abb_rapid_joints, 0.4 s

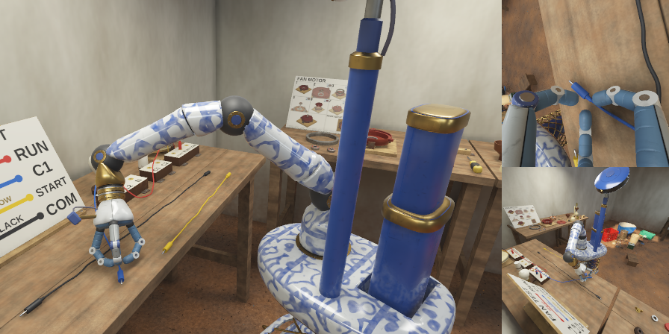R joints -49 45 4 71 34 77 65, 279 510 21, -55 25 -80, 72 -34 -60, 22, tips 0 -19 133, 16 10 133, -17 10 133. Torso joints 358. Base. Camera -370 763 542, 64 -66 -39, -71 -70 3
MoveAbsJ [-49.3,45.2,3.7,70.6,34.3,76.8,65.2], vmax, fine, tool0;
g_MoveTo 22.2;
Set_thumb [0.0,-18.8,132.9];
Set_index [16.4,9.9,132.8];
Set_middle [-16.6,9.9,132.7];
Set_torso [357.5];
Set_base [0.0,0.0,0.0];

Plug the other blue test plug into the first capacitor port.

MoveAbsJ [-49.9,47.1,4.1,69.8,33.7,76.4,64.0], vmax, fine, tool0;
g_MoveTo 13.9;
Set_thumb [0.0,-12.8,132.9];
Set_index [12.4,6.9,132.8];
Set_middle [-12.6,6.9,132.7];
